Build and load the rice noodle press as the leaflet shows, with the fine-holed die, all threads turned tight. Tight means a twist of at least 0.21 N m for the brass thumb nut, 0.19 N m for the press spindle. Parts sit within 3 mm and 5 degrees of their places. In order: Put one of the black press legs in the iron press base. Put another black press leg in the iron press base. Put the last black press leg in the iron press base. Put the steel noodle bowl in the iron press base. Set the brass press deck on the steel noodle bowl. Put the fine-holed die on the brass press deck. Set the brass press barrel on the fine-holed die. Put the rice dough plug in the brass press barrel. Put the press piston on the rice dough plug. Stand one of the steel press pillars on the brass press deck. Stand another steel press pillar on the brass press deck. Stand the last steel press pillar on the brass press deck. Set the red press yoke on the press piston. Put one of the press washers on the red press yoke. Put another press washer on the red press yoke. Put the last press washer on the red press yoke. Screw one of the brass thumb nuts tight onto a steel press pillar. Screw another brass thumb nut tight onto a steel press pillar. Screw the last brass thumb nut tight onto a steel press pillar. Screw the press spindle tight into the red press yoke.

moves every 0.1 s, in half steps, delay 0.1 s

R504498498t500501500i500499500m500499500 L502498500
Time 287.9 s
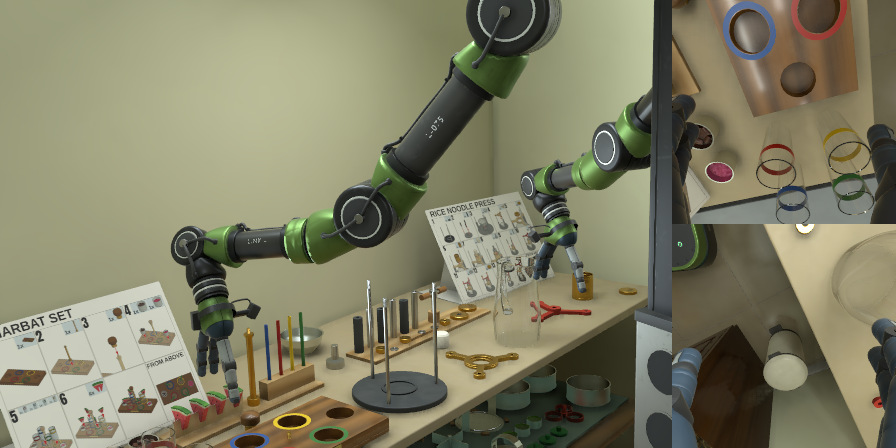C511 R625639739500600500456500590126t500425646i512574647m488574647e642554677 L441640603500600500544500410126t500575645i512426647m488426647e511564585

Rt500509500i500491500m500491500 L502494504502502502500
Rt500512500i500488500m500488500 L502488512503504506500
R502498498t500511500i500489500m500489500 L502486514503506506500
Rt500510499i500490499m500490499
Rt500511500i500489500m500489500
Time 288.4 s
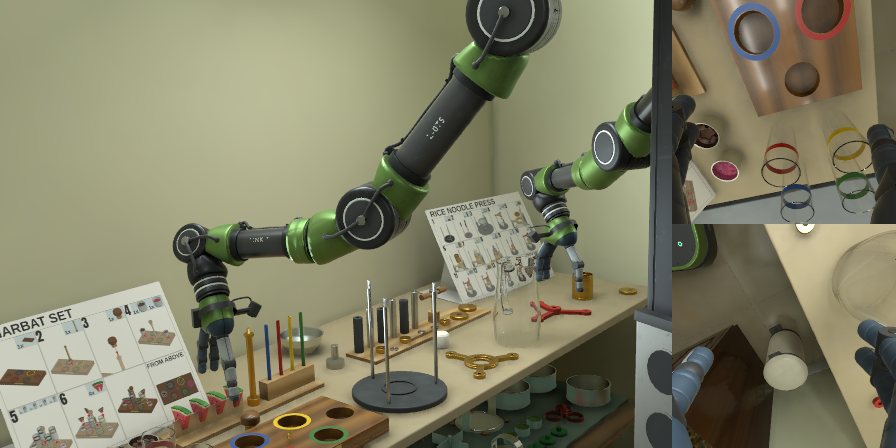C511 R625639739500600500456500590109t500436646i512562647m488562647e642553677 L441639604498600501543502410126t500575645i512426647m488426647e512565585

Rt500511500i500489500m500489500
Rt500512500i500488500m500488500 L502498500
Rt500511500i500489500m500489500
Rt500511500i500489500m500489500
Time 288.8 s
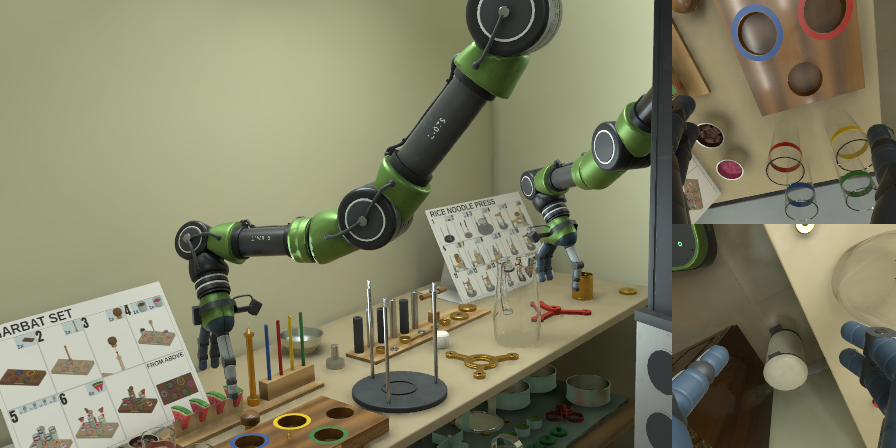C511 R625639739500600500456500590083t500449646i512549647m488549647e642553677 L440638605498600501542502409126t500575645i512426647m488426647e512565585

R503498496t500511500i500488500m500488500
Rt500512500i500488500m500488500
Rt500512500i500488500m500488500 L504496498
Rt500512500i500488500m500488500
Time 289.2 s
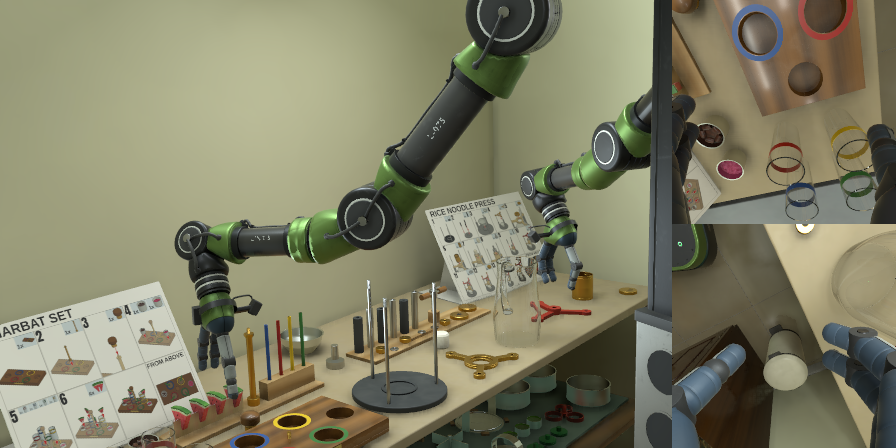C511 R625639739500600500456500590056t500463646i512536647m488536647e642553677 L440638605498600501542502409126t500575645i512426647m488426647e512565585

Rt500504499i500497499m500497499
Rt500512497i500490498m500490498
Rt500502500i500499500m500499500
Rt500511497i500491498m500491498
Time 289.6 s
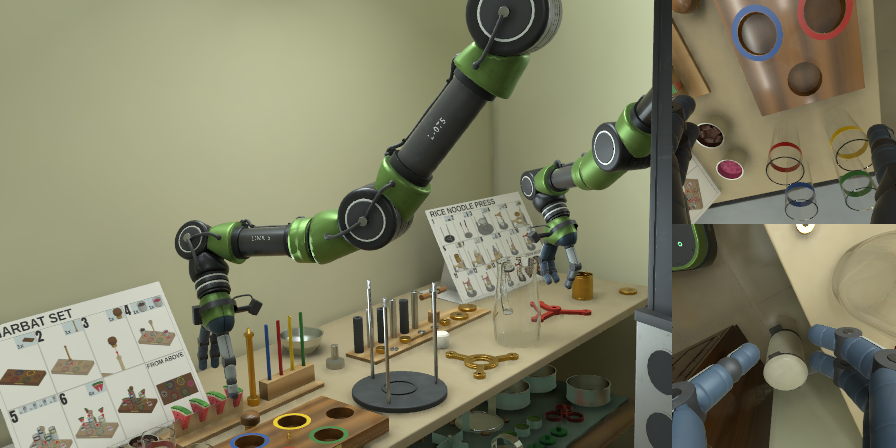C511 R625639739500600500456500590035t500474645i512526646m488526646e642554677 L440638605498600501542502409126t500575645i512426647m488426647e512565585

Rt500499501i500499501m500499501 L504498499502500502500
R499508492502500502500t500506498i500495499m500495499 L501492510502504504500
R496522486t500496502i500502501m500502501 L501484522505508507500
R492536469502496502500 L496468549507512511500
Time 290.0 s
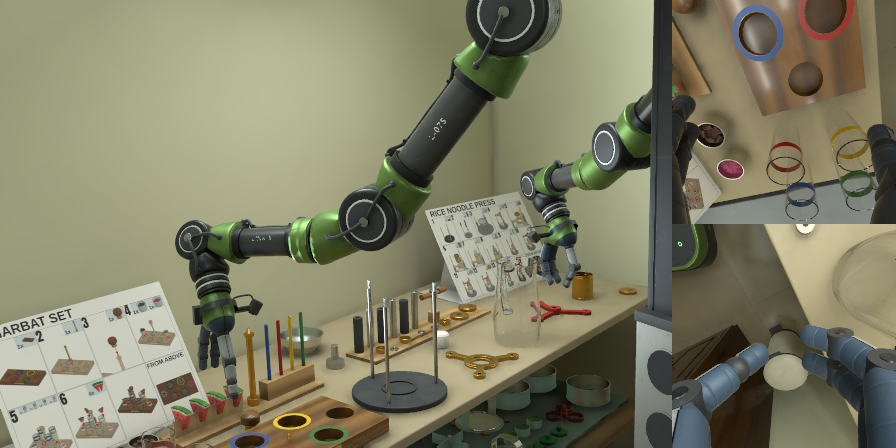C511 R625640739500600500456500590024t500479644i512521646m488521646e642554677 L440638605497600502541503409126t500575645i512426647m488426647e513565585

R486542457502488502500 L493452571510516515500
R470534455507470505500 L485434603512518517500
R453518464511450511500 L482420625513522521500
R435496478518432514500 L480412640515522522500
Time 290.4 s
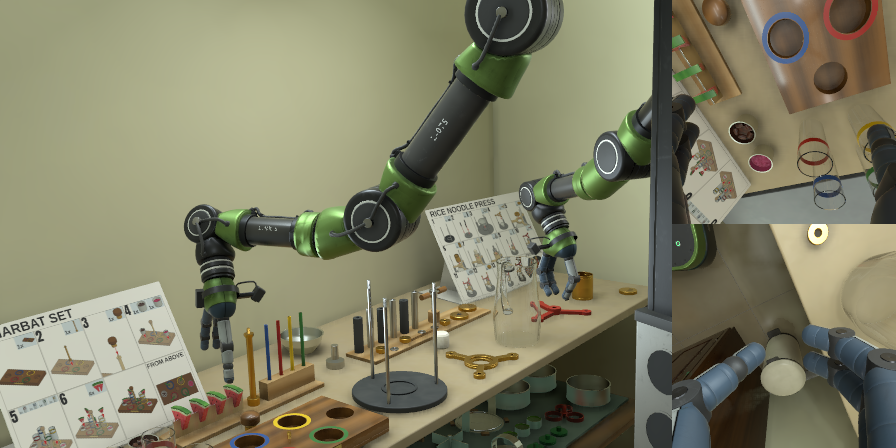C511 R622646733499600501451498587029t500477646i512522646m488522646e642559671 L439631615490599507533510406126t500575645i512426647m488426647e515566588

R420478488520422516500 L481408648515524522500
R411464497522418517500 L479406650515524522500
R405454502522416517500 L479404652515524522500
R404448506522416517500 L479406650515524522500
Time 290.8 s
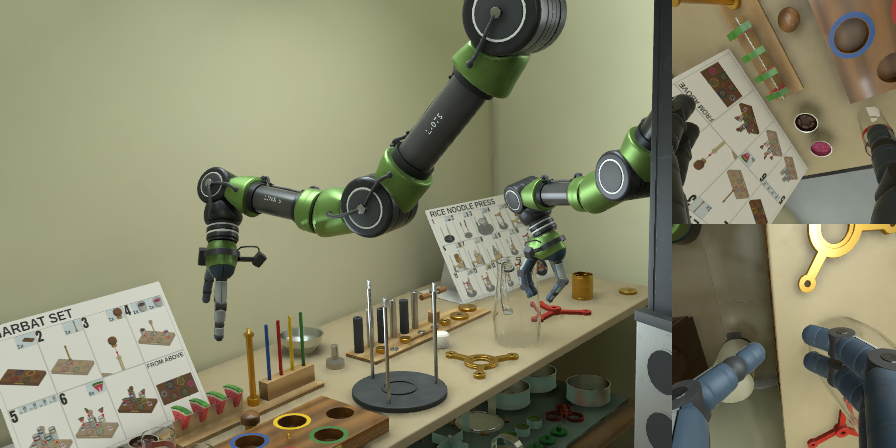C511 R609644731488599509421485560029t500477646i512522646m488522646e639566660 L435617639480596517519521404126t500575645i512426647m488426647e514561597

R404446508522416517500 L480408646515524522500
R405444510523416519500 L483416631515522520500
R405442512523416519500 L486428613512520519500
R405442512523416519500 L491444584512518517500
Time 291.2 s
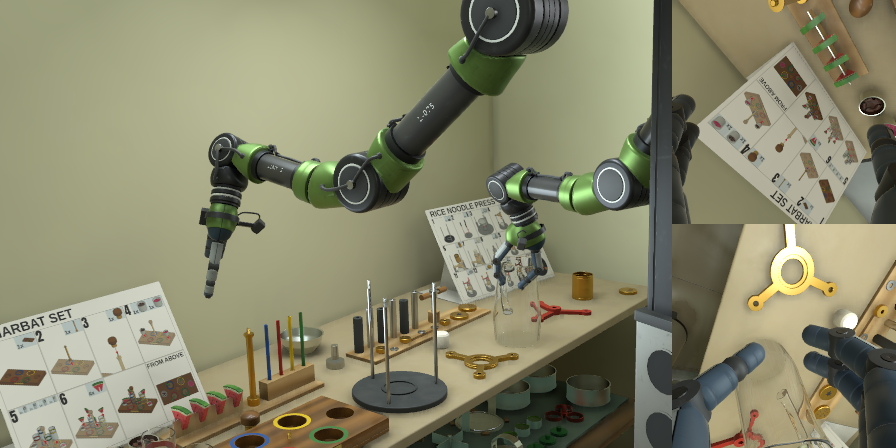C511 R593636733473596512405472515029t500477646i512522646m488522646e637569655 L431602664471592527503529404126t500575645i512426647m488426647e512553608

R407444512522416517500 L493460559510514513500
R409446512522418517500 L496474533507510509500
R415450511522420517500
R429458509520428518500
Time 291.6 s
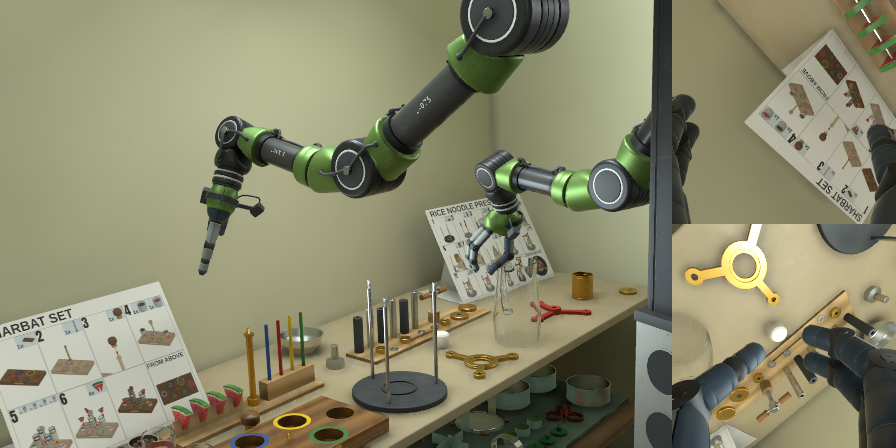C511 R577627735459591507413463466029t500477646i512522646m488522646e634568654 L429595676467588535493535406126t500575645i512426647m488426647e511549613

R444468507518438516500
R466478504514454512500
R480486503511466509500
hold
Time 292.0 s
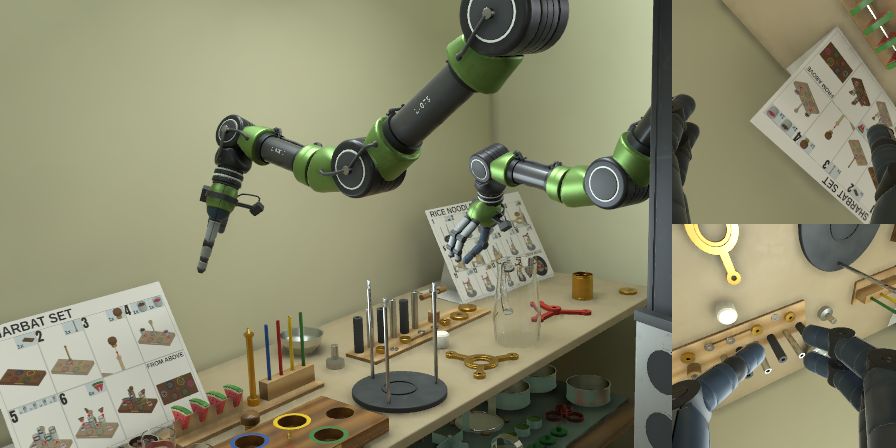C511 R566621736450587499435462434029t500477646i512522646m488522646e633568654 L428594677467587536491535407126t500575645i512426647m488426647e511549613

hold
L504498498
hold
hold
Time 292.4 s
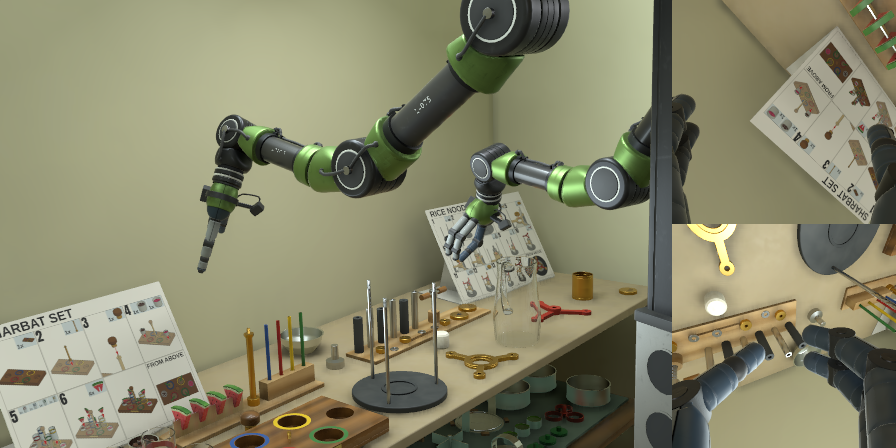C511 R564620737449586497442463428029t500477646i512522646m488522646e633568654 L429595677467587536491535407126t500575645i512426647m488426647e511549613

hold
hold
R506498497 L506496497
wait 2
R504498498500498500500
hold
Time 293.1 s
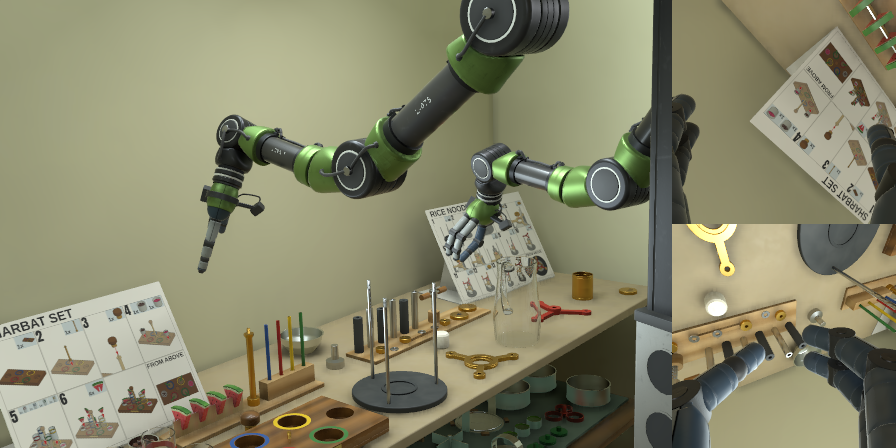C511 R565620736449586497442463428029t500477646i512522646m488522646e633568654 L429594676467587536491535407126t500575645i512426647m488426647e511549613

hold
hold
B502498503
B508492512
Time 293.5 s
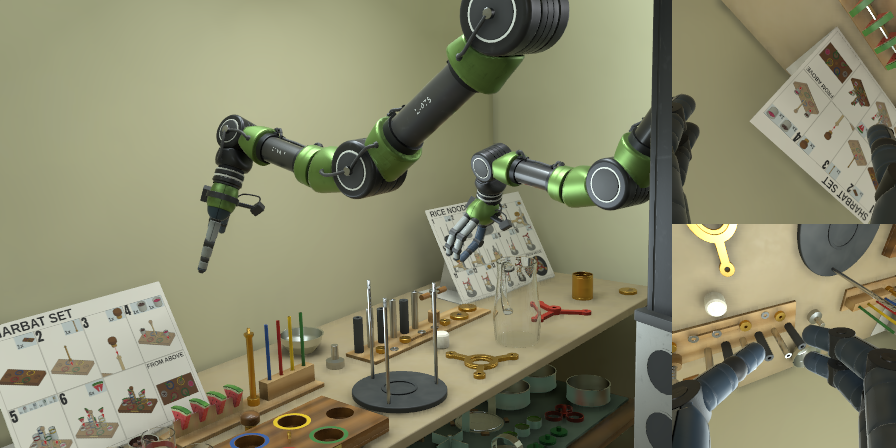C511 R565620736449586497442463427029t500477646i512522646m488522646e633568654 L429594676467587536491535407126t500575645i512426647m488426647e511549613

B518482525
B529472539
L505500509 B538465550
B544460559
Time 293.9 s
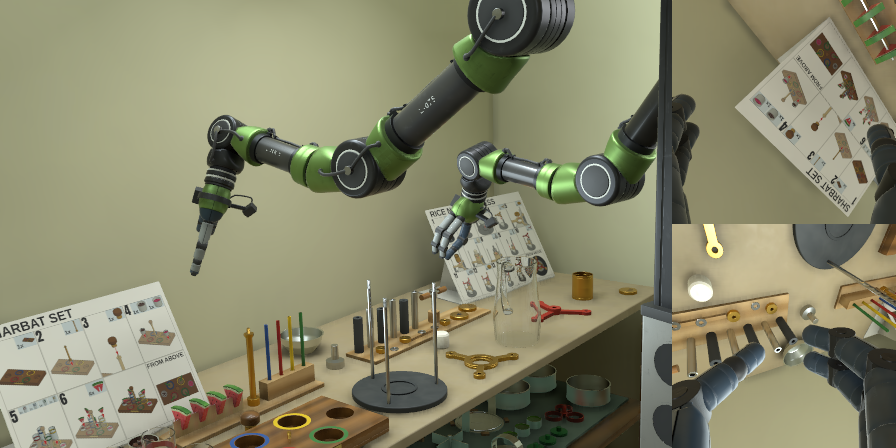C511 R554619741449586493449463422029t500477646i512522646m488522646e630568664 L424594670464587533499536407126t500575645i512426647m488426647e512549615

B548457563
B548457563
B545460559
B538466552
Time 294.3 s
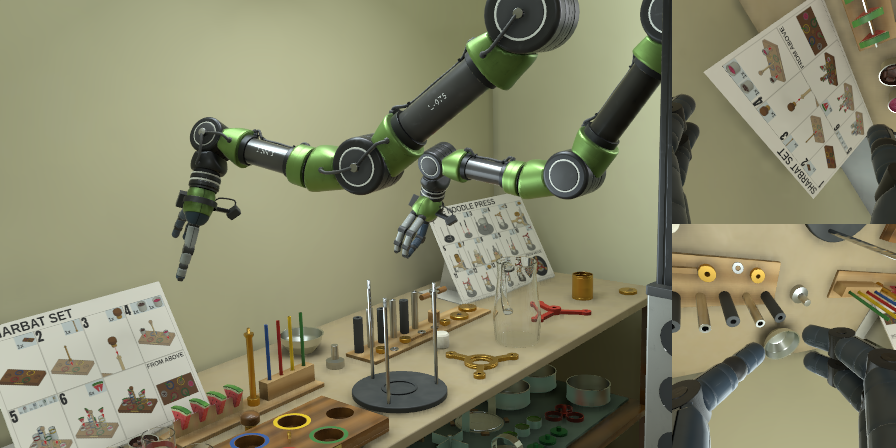C511 R532621754451586483463463415029t500477646i512522646m488522646e620568688 L415594661458587526516535408126t500575645i512426647m488426647e511549620

B530472542
B520481529
B510490515
R503494494
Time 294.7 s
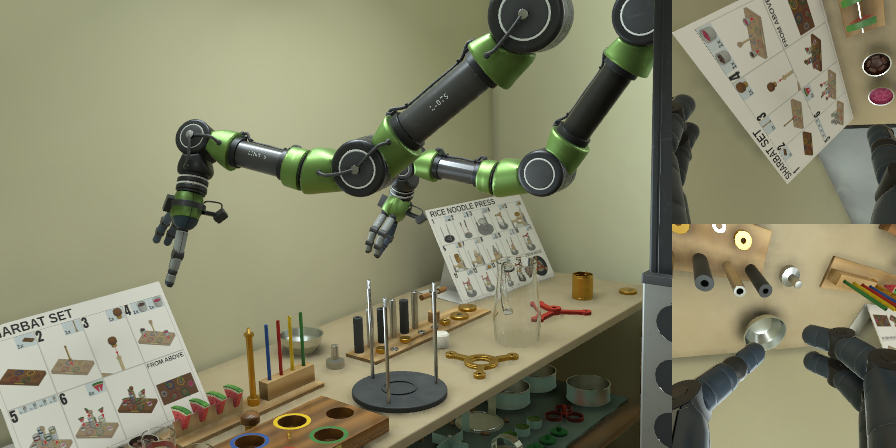C511 R516621757454586478472463411029t500477646i512522646m488522646e610568704 L411595652456587521525535410126t500575645i512426647m488426647e511550622

hold
hold
hold
hold
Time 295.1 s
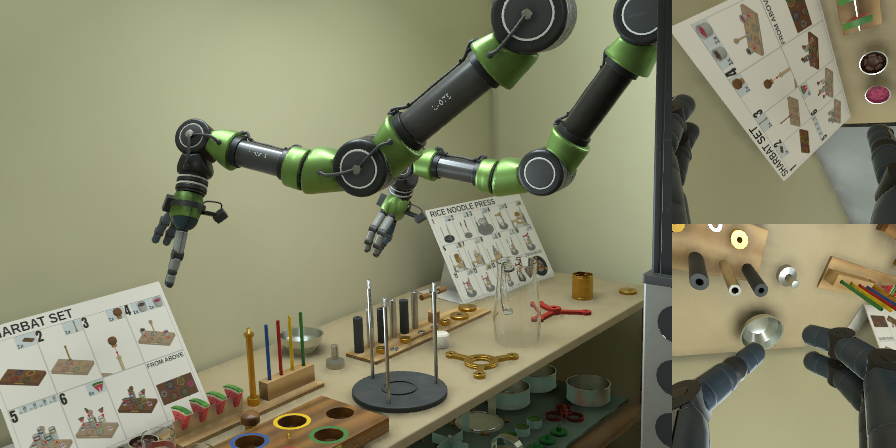C511 R516620756454586479473463411029t500477646i512522646m488522646e610568704 L411594650456587522526535410126t500575645i512426647m488426647e511549622

hold
hold
hold
hold
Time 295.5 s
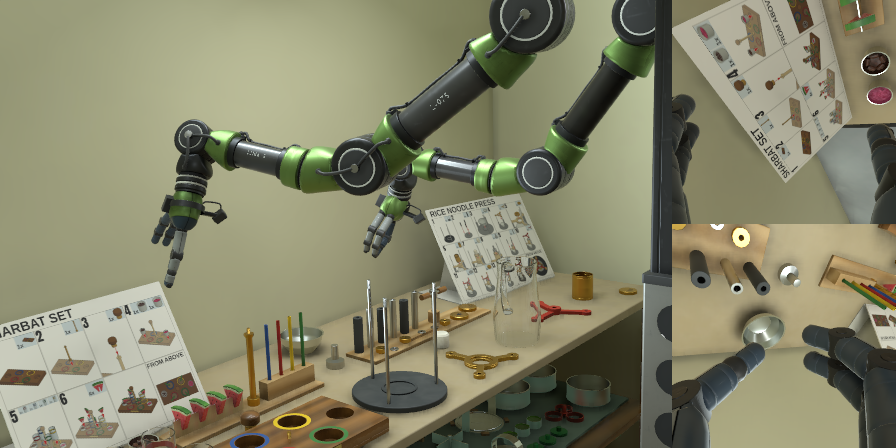C511 R516620757454586478473463411029t500477646i512522646m488522646e609568705 L411595652456587521526535410126t500575645i512426647m488426647e511549622

hold
hold
hold
hold
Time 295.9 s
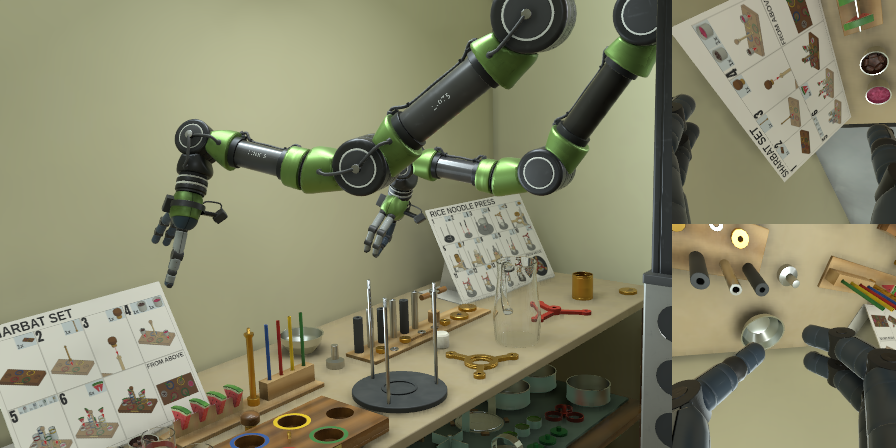C511 R516620756454586478473463411029t500477646i512522646m488522646e610568705 L411594651456587521526535410126t500575645i512426647m488426647e511549622

R504506499e496504502 L504504501e496502502
R504518499e496518502 L504518499e496516502
R504536498e496536502 L506536497e496534502
R504554499e496546502 L504554498e496546502
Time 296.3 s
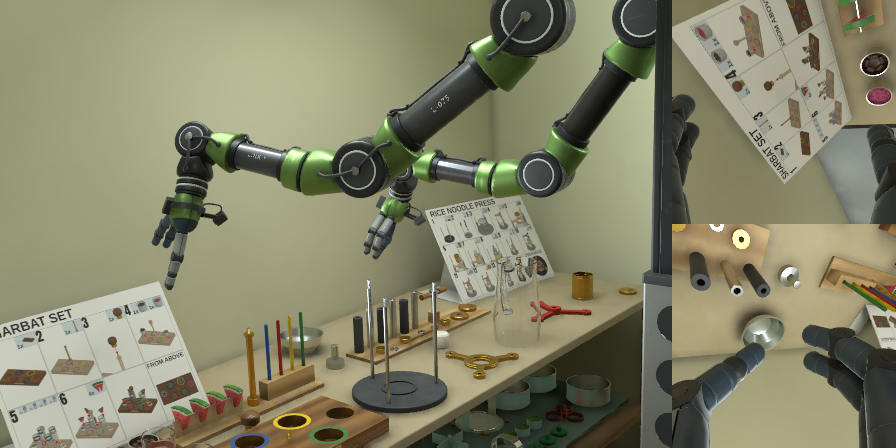C511 R516622756454586478473463411029t500477646i512522646m488522646e610569705 L411596651456587521526535410126t500575645i512426647m488426647e511550622

R502564500e497550504 L504564499e496550502
R502564500e497550504 L502562500e496550502
R502560500e496550502 L504558501e496550502
R504554499e496552502 L504552499e496550502
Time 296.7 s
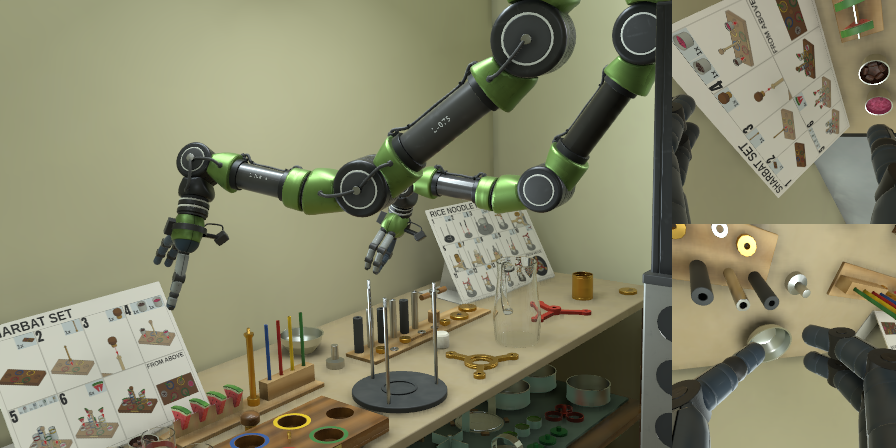C511 R516632756454586478473463411029t500477646i512522646m488522646e610577705 L411607651456587521526535410126t500575645i512426647m488426647e511558622

R504552499e496552502 L504552499e496550502
R504548499e496552502 L504548499e496550502
R504540499e495552505 L504538499e494548503
hold
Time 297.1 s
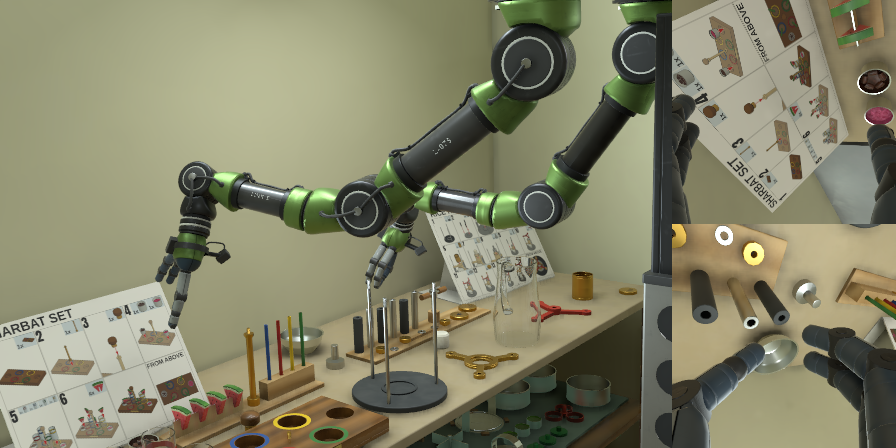C511 R516641756454586478473463411029t500477646i512522646m488522646e610586704 L411615651456587521526535410126t500575645i512426647m488426647e511568622

hold
hold
hold
hold
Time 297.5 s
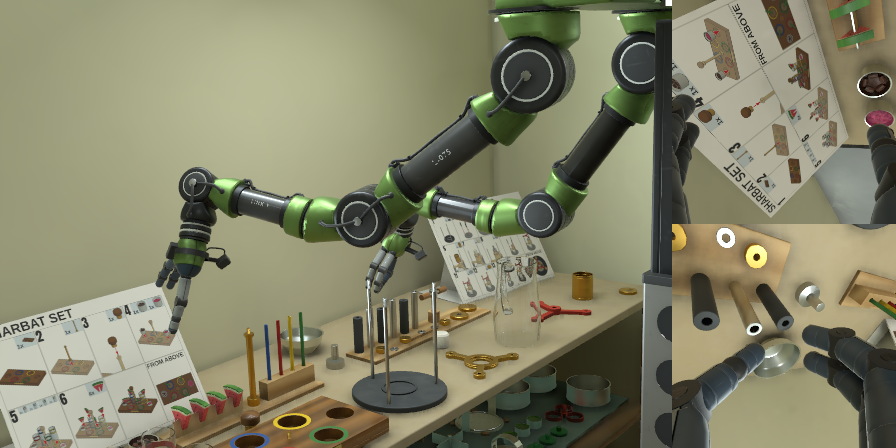C511 R516643756454586478473463411029t500477646i512522646m488522646e610591705 L411617651456587521526535410126t500575645i512426647m488426647e511572622

hold
hold
R498500500504494501500
R496500497510484501500
R487498492520472501500 L504498499
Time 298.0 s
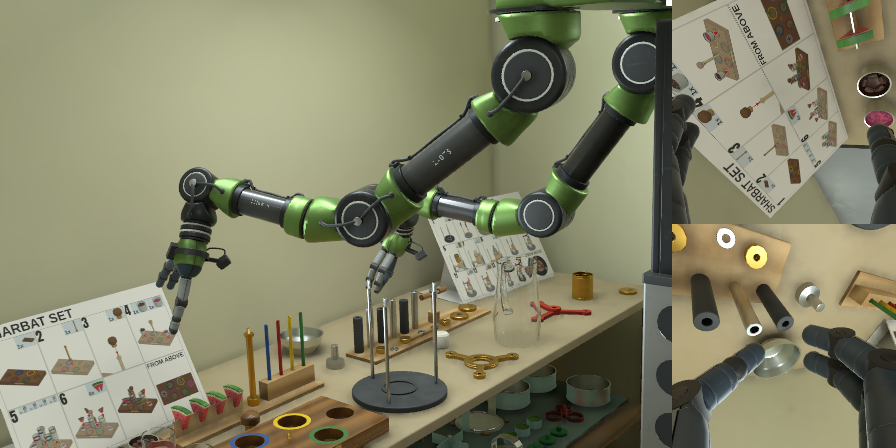C511 R516643756454586478473463411029t500477646i512522646m488522646e610591705 L411617651456587521526535410126t500575645i512426647m488426647e511572622

R478496487529460502500
R466494484537446503500
R459496481543438503500
R459512481543438503500
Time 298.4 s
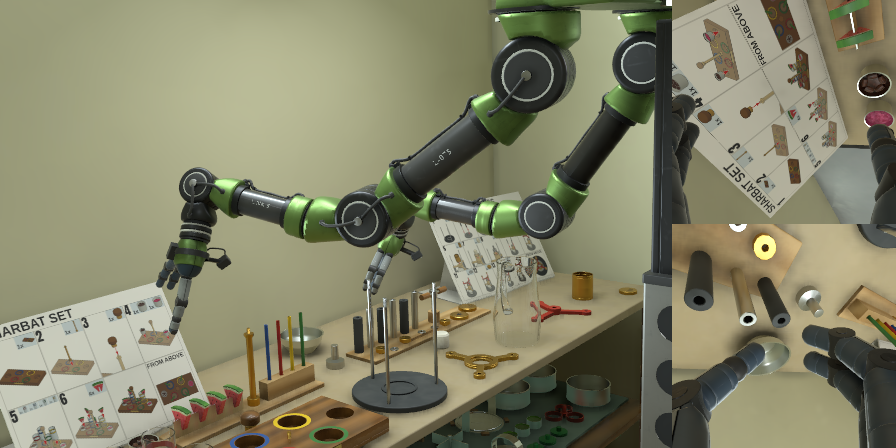C511 R512643755457588481492476403029t500477646i512522646m488522646e609591703 L411617651456587521526535410126t500575645i512426647m488426647e511572622

R466528484537446503500
R480542488527462503500
R491544493514478502500
R499534496
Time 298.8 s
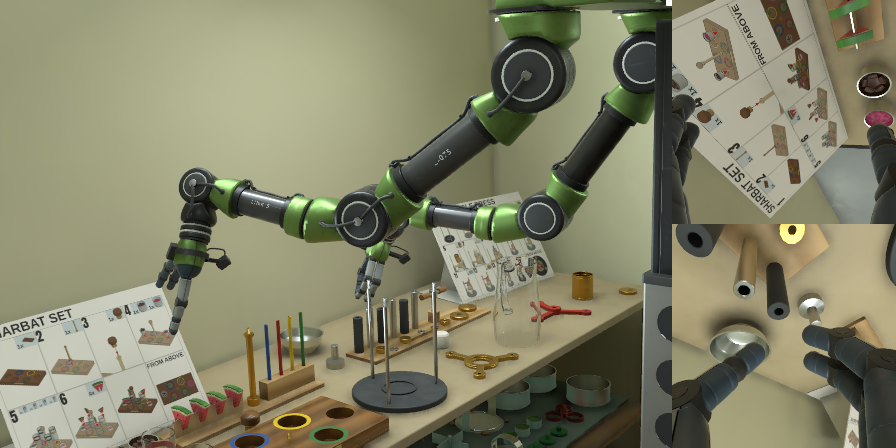C511 R506646752461591488524497403029t500477646i512522646m488522646e608592700 L411618651456587521526535410126t500575645i512426647m488426647e511572622

R502518498502496502500
hold
R504500499
hold
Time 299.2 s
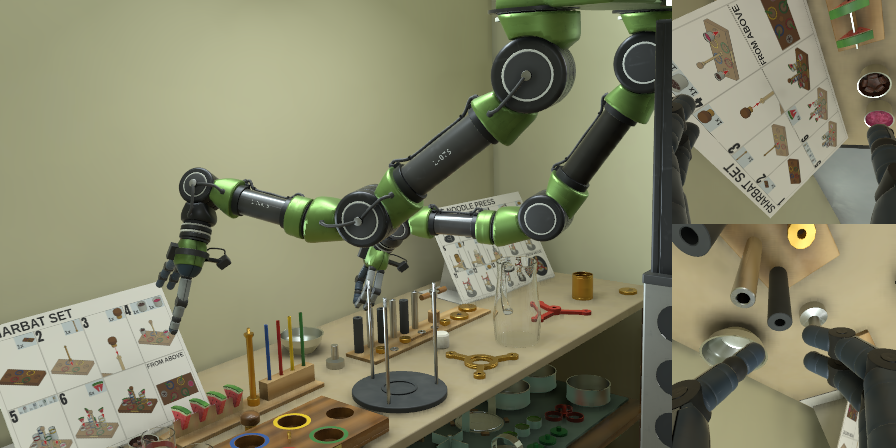C511 R506651752461592489528500404029t500477646i512522646m488522646e608592700 L411617651456587521526535410126t500575645i512426647m488426647e511572622

hold
R500510502
R495522505
R495538505
R495546505
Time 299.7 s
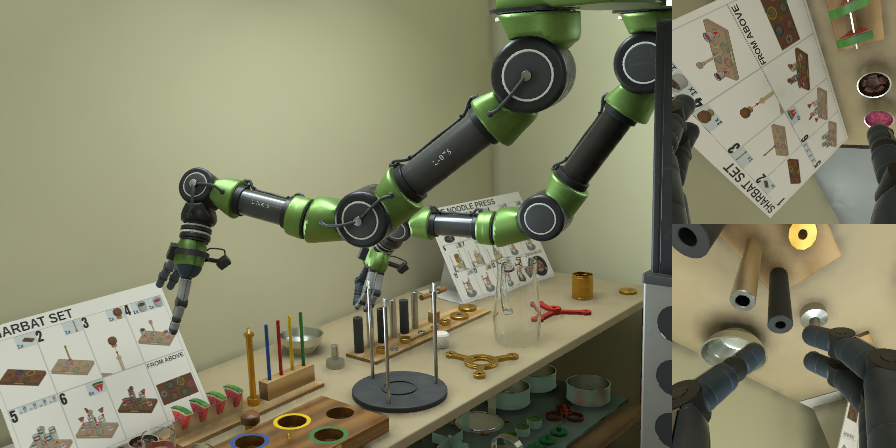C511 R505652752461591488528500404029t500477646i512522646m488522646e608591700 L411617651456587521526535410126t500575645i512426647m488426647e511572622

R498546502
R500542500
R502532500
R504524499
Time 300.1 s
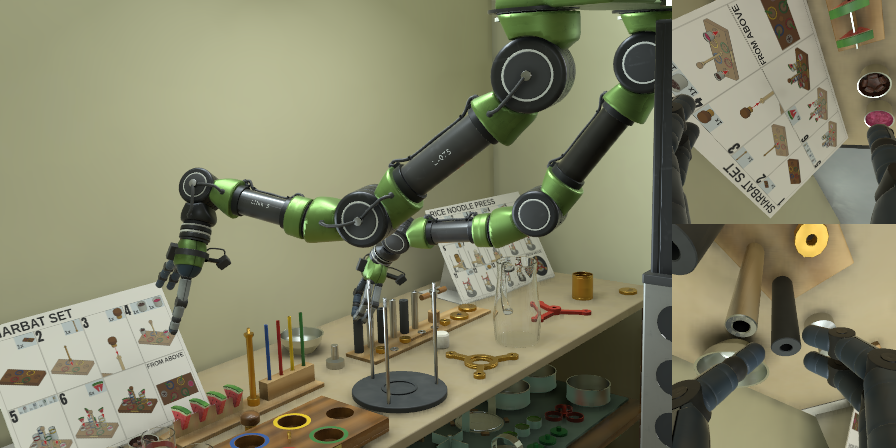C511 R504660753461591488528500404029t500477646i512522646m488522646e605589702 L411618651456587521526535410126t500575645i512426647m488426647e511572622

R504516499
hold
hold
hold
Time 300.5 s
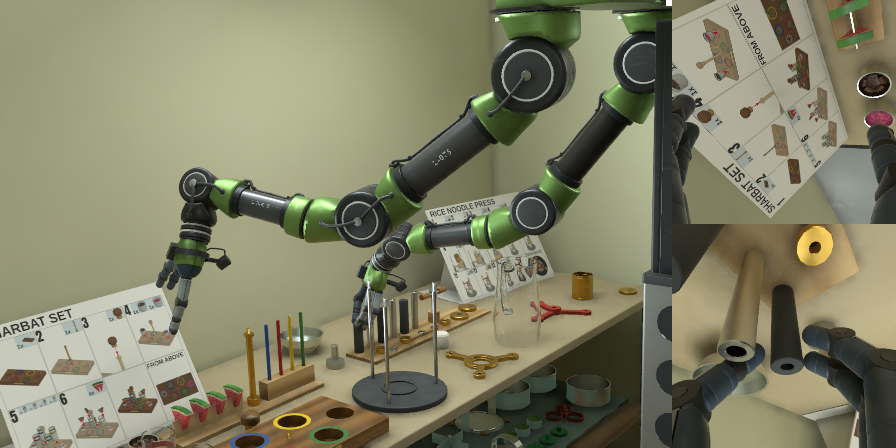C511 R504663753461591488528500404029t500477646i512522646m488522646e604589702 L411617651456587521526535410126t500575645i512426647m488426647e511572622

hold
Rt500505500i500496500m500496500
hold
Rt500505500i500496500m500496500
Rt500505500i500496500m500496500
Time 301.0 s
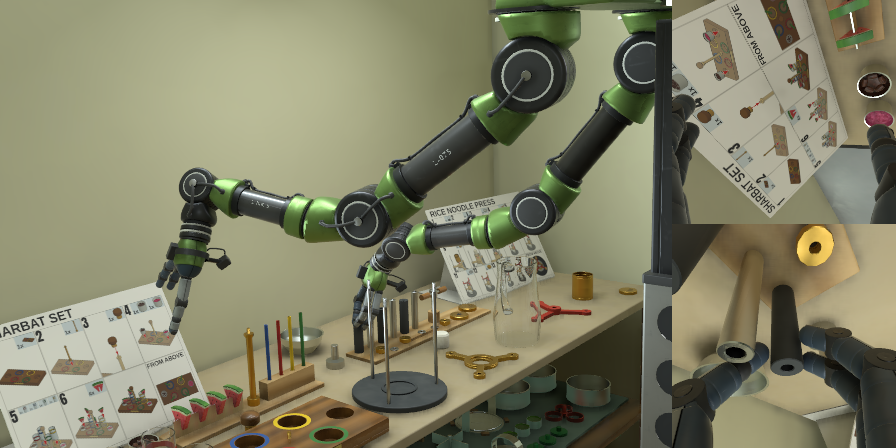C511 R504664753461591489528500404022t500480646i512519646m488519646e604589702 L411618651456587521526535410126t500575645i512426647m488426647e511572622

Rt500505500i500496500m500496500
Rt500501500i500495500m500496500
Ri500501500m500495500
Rt500504498i500498499m500498499
Rt500509497i500496498m500497498
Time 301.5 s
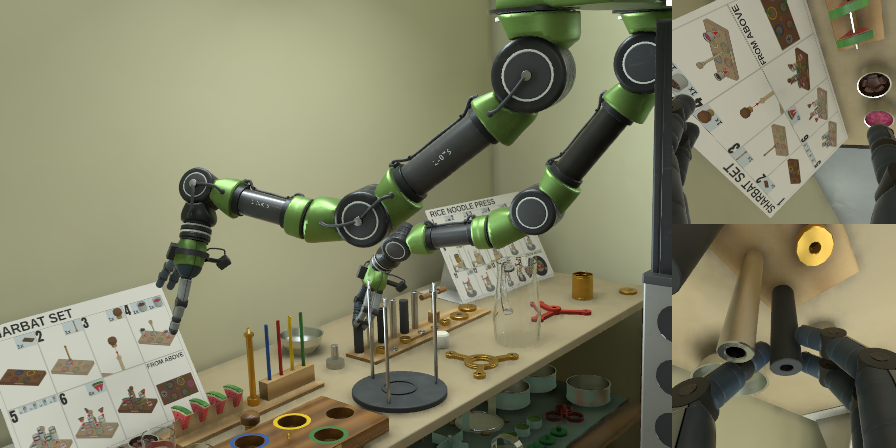C511 R504664753461591489528500404018t500482646i512517647m488515647e604589702 L411617651456587521526535410126t500575645i512426647m488426647e511572622

Rt500510497i500494498m500496498
Rt500507498i500495499m500496499
hold
Ri500494498
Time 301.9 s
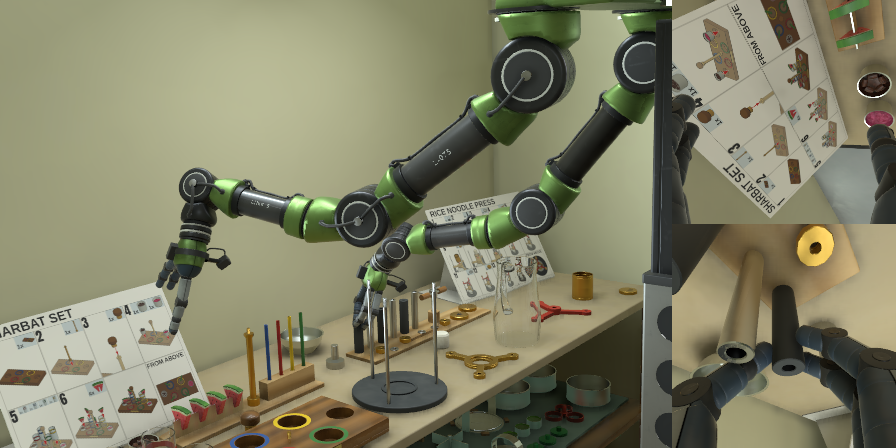C511 R504664753461591489528500404015t500485645i512518647m488516647e604589702 L411618651456587521526535410126t500575645i512426647m488426647e511572622

Rm500495498
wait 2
R502486500t500507497
R504472499
R504450498i500494498m500495498
R503432494500496502500t500508498i500493498m500494498
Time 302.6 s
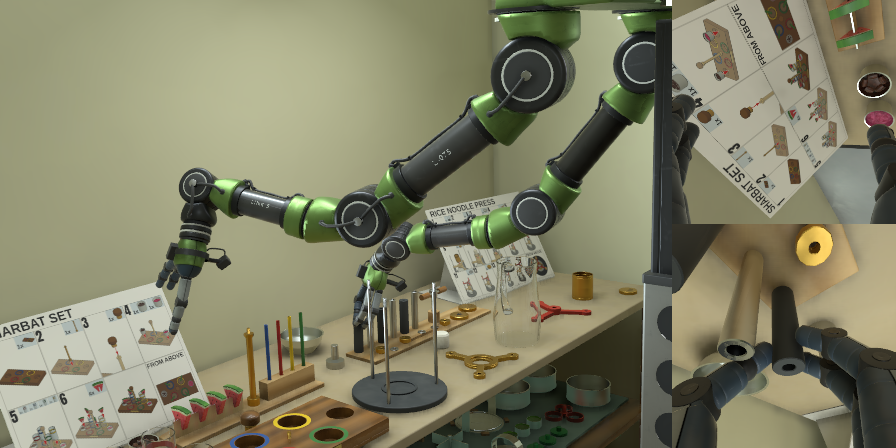C511 R504663753461592489528500404015t500485645i512517646m488516646e605589702 L411618651456587521526535410126t500575645i512426647m488426647e511572622

R505410479500488500500m500493498
R507394459502478500500
R510380434502468498500t500508497
R511368414502464498500
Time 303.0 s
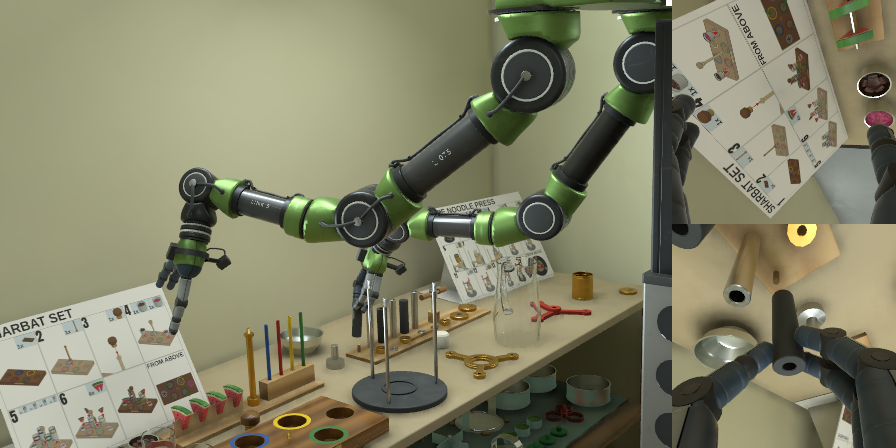C511 R504650750462592487533500405014t500485646i512516646m488516647e608592700 L411618651456587521526535410126t500575645i512426647m488426647e511572622

R512364402501460496500
R513362396501460496500
R512364392501458496500
R514366389502458498500
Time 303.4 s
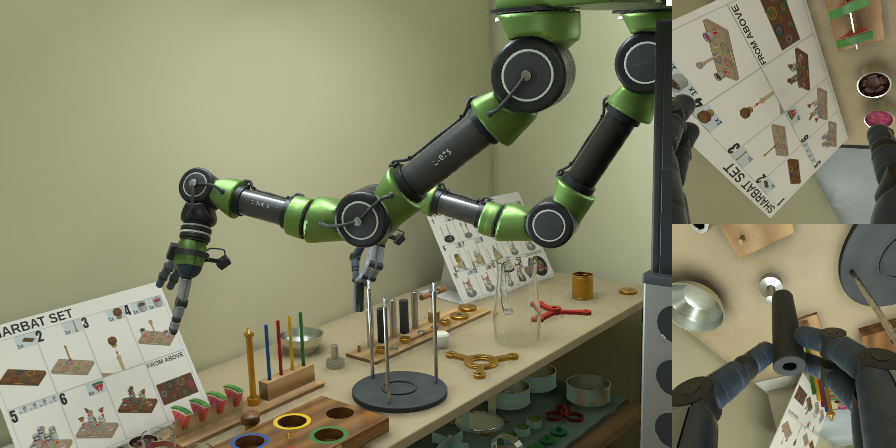C511 R506629735467592481551501414014t500485646i512516646m488516647e611595695 L411618651456587521526535410126t500575645i512426647m488426647e511572622

R514370389500458498500
R514378391499458496500
R511396400499458496500
R511422412501462496500
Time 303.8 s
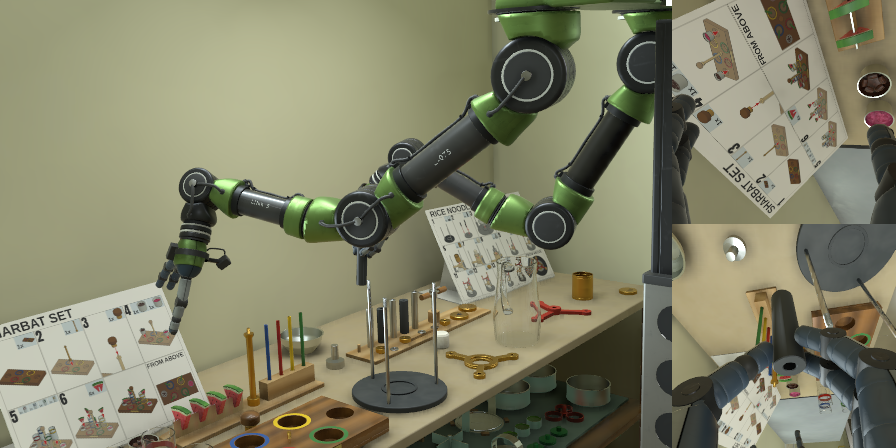C511 R508608717473593475570501428014t500485645i512517646m488516647e609594692 L411618651456587521526535410126t500575645i512426647m488426647e511572622

R508462436502470498500
R507494461500478498500
R504510483
hold
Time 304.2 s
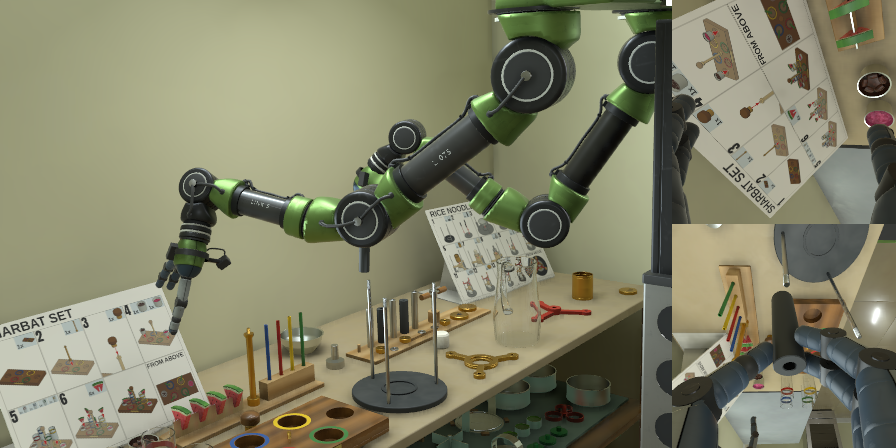C511 R509600705480594472582501442014t500485645i512516646m488516647e606593689 L411618651456587521526535410126t500575645i512426647m488426647e511572622

hold
hold
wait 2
R506498501500500498500
R507502505501500496500
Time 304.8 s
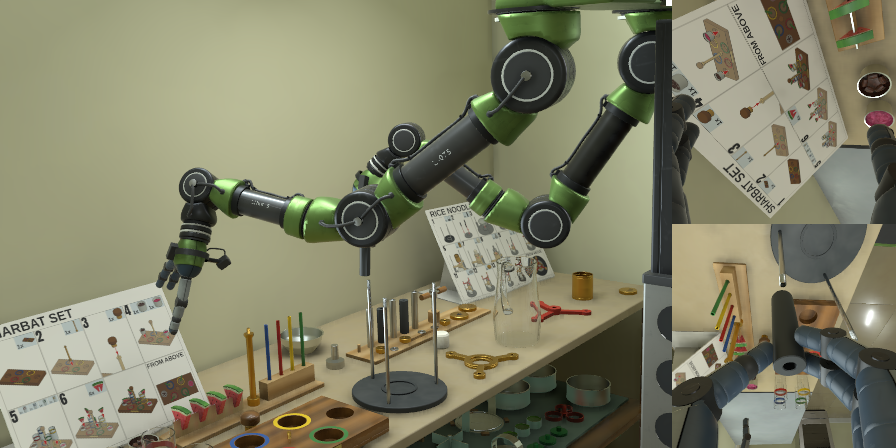C511 R509601705481594471583500444014t500485645i512516646m488516647e606593689 L411618651456587521526535410126t500575645i512426647m488426647e511572622

R507504507501500494500
R507506509503500494500
R507504507501500494500
R507506505501500496500
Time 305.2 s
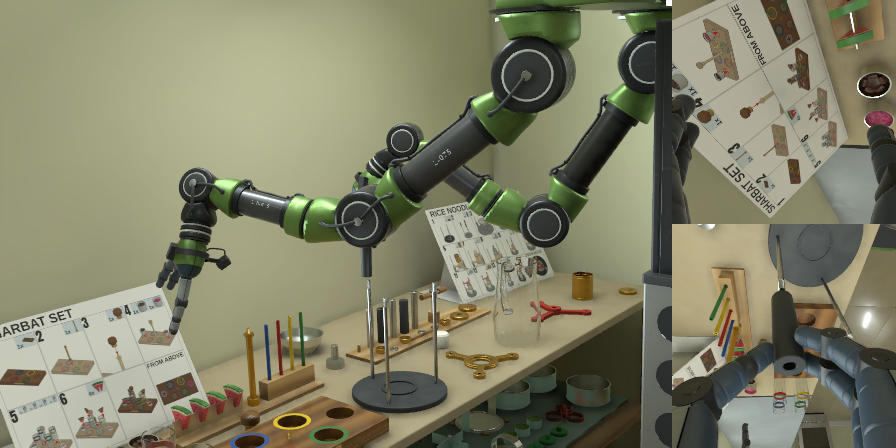C511 R509602705483594472583498444014t500485645i512516646m488516647e605592690 L411618651456587521526535410126t500575645i512426647m488426647e511572622

R506508503t500507497m500492497
R504510501
R504512501
R504512501
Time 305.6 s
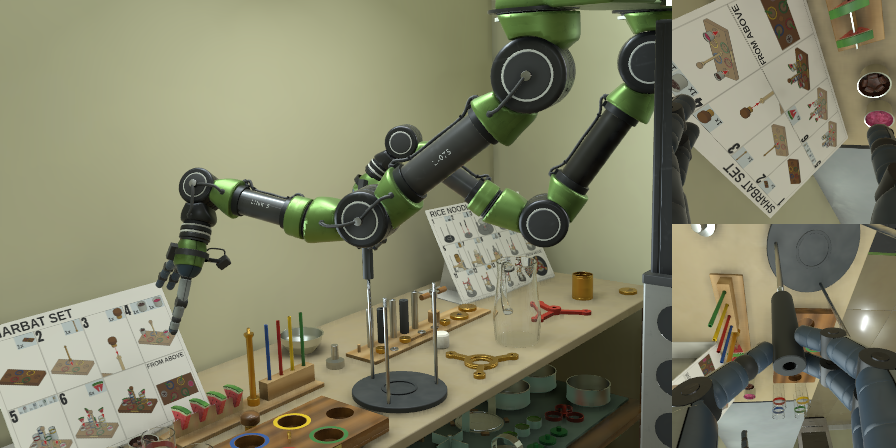C511 R510604706485595472583496444014t500485645i512516646m488516647e605592690 L411618651456587521526535410126t500575645i512426647m488426647e511572622

R504512501
R504512499
hold
hold
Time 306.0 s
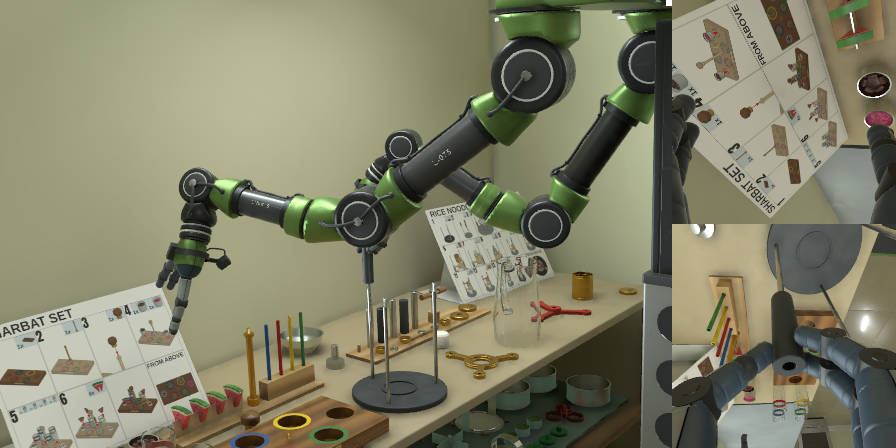C511 R510606706485595472583496444014t500485645i512516646m488516646e606593690 L411618651456587521526535410126t500575645i512426647m488426647e511572622

hold
hold
R504506501t500509497i500493498m500491497
R504514501i500492497m500491496
R504526501
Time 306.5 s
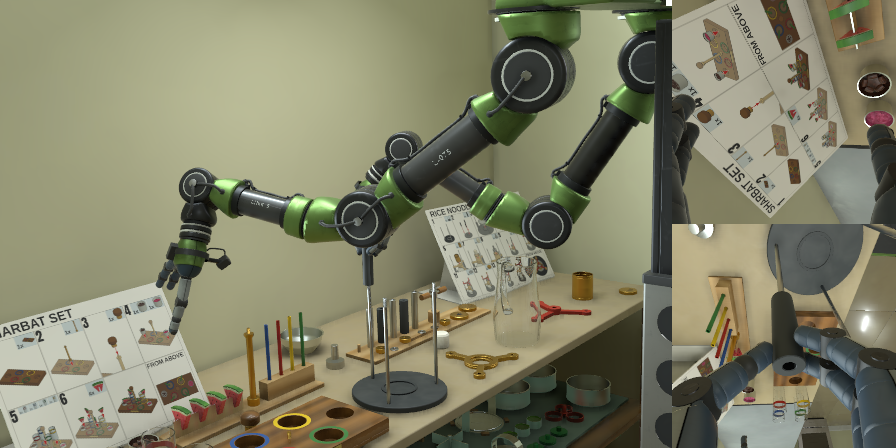C511 R510607706485595472583497444014t500485645i512516646m488516646e607593689 L411618651456587521526535410126t500575645i512426647m488426647e511572622

R504534499
R504548499
R502560500t500510496i500493498
R502570500
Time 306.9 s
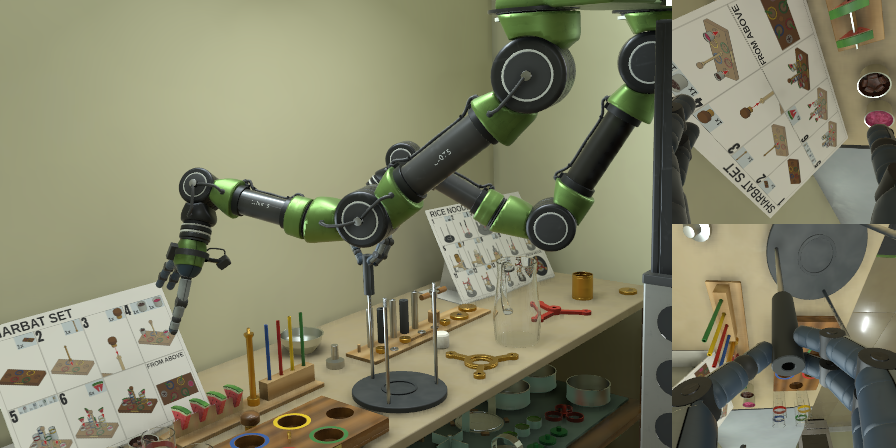C511 R510614706485595472583496444014t500485646i512516646m488515646e609595689 L411618651456587521526535410126t500575645i512426647m488426647e511572622

R504576499496500502500
R504576501495500505500
R504576501493500507500
R504576501491500507500
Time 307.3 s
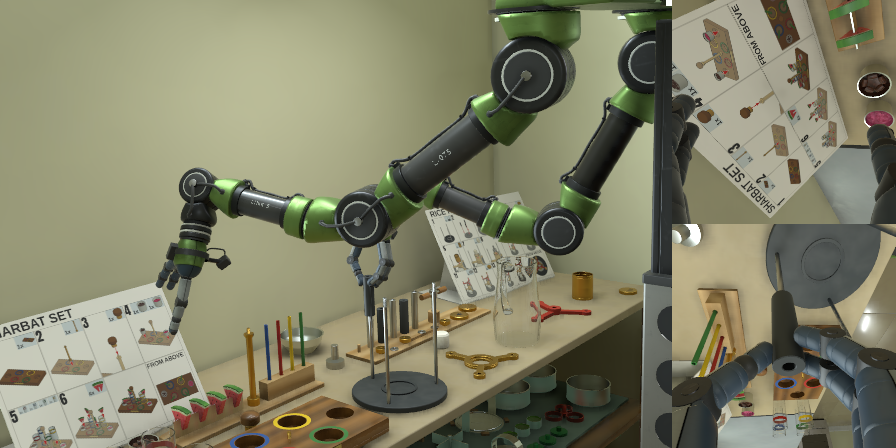C511 R510627706485594470583496444014t500485645i512516646m488516646e612597688 L411618651456587521526535410126t500575645i512426647m488426647e511572622

R504576501491502507500
R504576501491502507500
R504576501493502505500
R504576499
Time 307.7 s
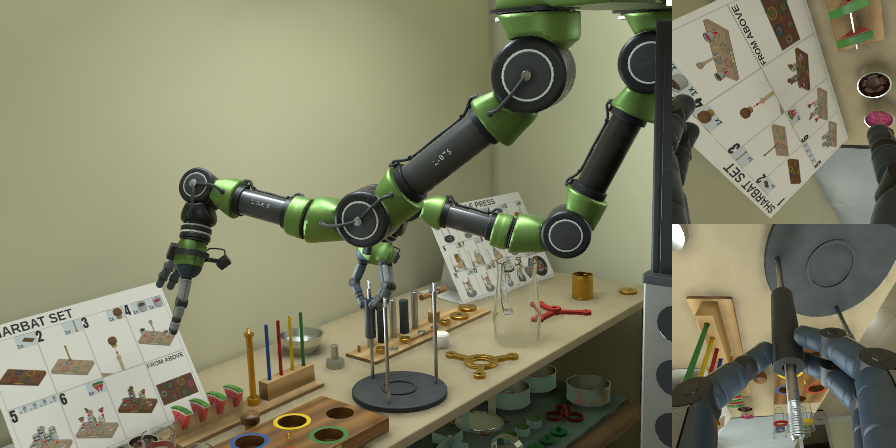C511 R510640706481592466583496444014t500485645i512516646m488516646e616598688 L411618651456587521526535410126t500575645i512426647m488426647e511572622

R504576499
R504576499498500502500
R504572499
R504562499
